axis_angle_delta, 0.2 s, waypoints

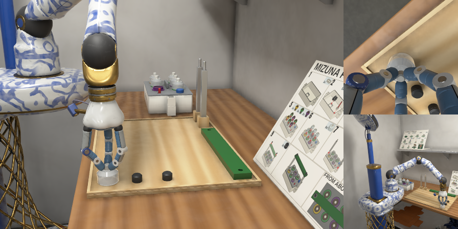R 285 -491 53, 1 -2 -100, 93 38 0, 10, tips 0 -13 146, 11 7 145, -11 7 145. Base. Camera 315 -1283 394, 14 95 -28, 99 -15 0

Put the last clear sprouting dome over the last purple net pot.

position: 0.0 0.0 0.0; gripper: 0.0; thumb: 0.0 0.5 -0.2; index: -0.5 -0.3 -0.2; middle: 0.6 -0.5 -0.3
base: 0.0 0.0 0.0
